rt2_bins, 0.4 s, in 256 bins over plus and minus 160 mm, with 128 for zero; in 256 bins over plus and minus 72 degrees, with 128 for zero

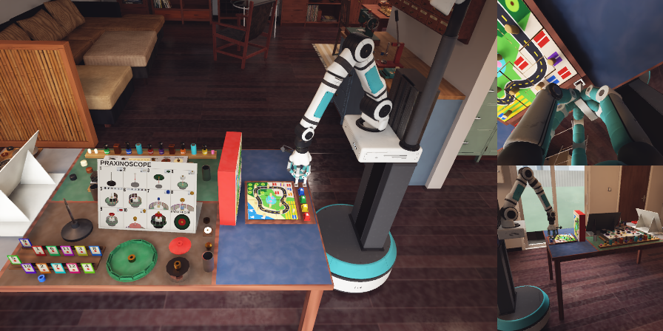R 424 161 853, 0 1 -100, -100 -2 0, 15, tips 0 -13 144, 13 -3 146, 13 12 144, -12 11 144, -12 -3 145. Base. Camera 714 1437 1880, -3 -80 -60, -100 2 2

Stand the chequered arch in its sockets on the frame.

0 128 127 126 128 128 128 255 128 128 128 128 127 128 127 129 128 128 129 128 129 128 127 128 128 128
